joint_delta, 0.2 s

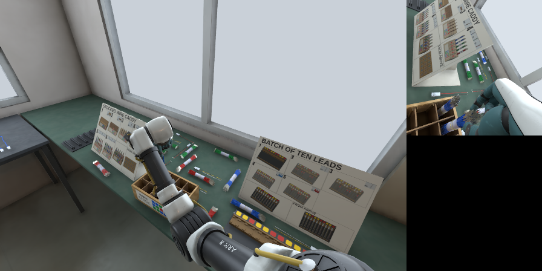R joints 45 3 81 -13 -89 21, 629 -302 979, 1 -1 -100, 90 -45 2, 10, tips 15 29 124, 15 63 125, 7 45 63, -10 43 56, -21 40 53. Torso joints 345. Base. Head -40 32. Camera 80 -61 1466, 63 -55 -55, -64 -76 2

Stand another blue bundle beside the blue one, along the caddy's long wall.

R472500486500542512490t501516495i503483494m500500500r500500500l501500500 B500500500 E501500
